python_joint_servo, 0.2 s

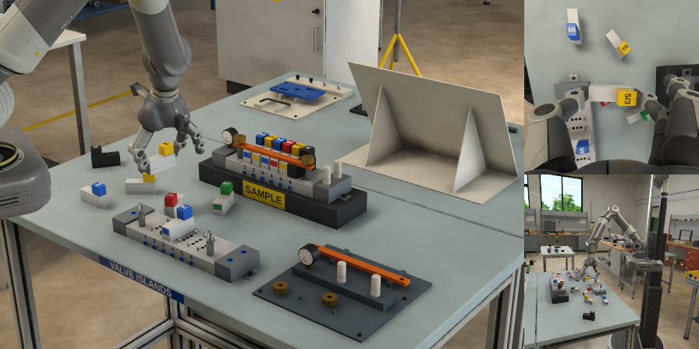R joints 28 38 50 125 -31 28 10, 475 204 143, 0 33 -94, 95 29 10, 68, tips 0 -49 176, 30 95 176, 0 43 177, -30 95 176. Torso joints 880. Base. Camera -142 -1549 938, 41 81 -42, 89 -46 -2
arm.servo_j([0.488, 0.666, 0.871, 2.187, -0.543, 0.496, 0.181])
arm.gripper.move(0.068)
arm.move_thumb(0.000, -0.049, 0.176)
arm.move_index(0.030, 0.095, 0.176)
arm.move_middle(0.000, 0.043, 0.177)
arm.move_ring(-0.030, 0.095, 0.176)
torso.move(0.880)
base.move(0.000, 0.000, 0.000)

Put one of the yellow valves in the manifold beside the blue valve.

arm.servo_j([0.670, 0.654, 0.923, 2.260, -0.547, 0.523, 0.029])
arm.gripper.move(0.053)
arm.move_thumb(0.000, -0.030, 0.173)
arm.move_middle(0.000, 0.016, 0.172)
